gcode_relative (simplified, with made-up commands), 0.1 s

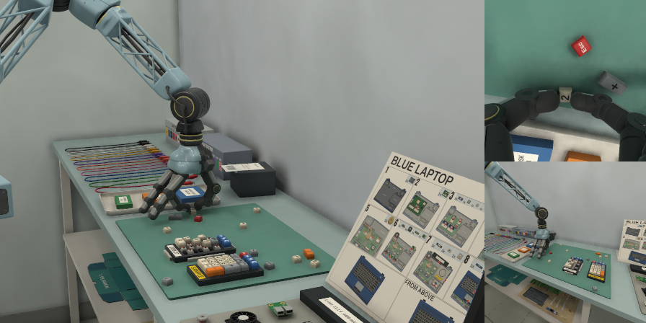R 639 -89 18, -1 0 -100, -100 6 1, 12, tips 0 -19 158, 30 124 157, 0 16 160, -30 124 157. Camera -206 -1581 561, 54 81 -24, 83 -56 -1

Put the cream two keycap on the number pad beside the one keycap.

G91 G1 X0.0 Y0.0 Z0.0 A0.0 B0.0 C0.0 S0.0
M100 (middle) 0.0 -1.2 0.0
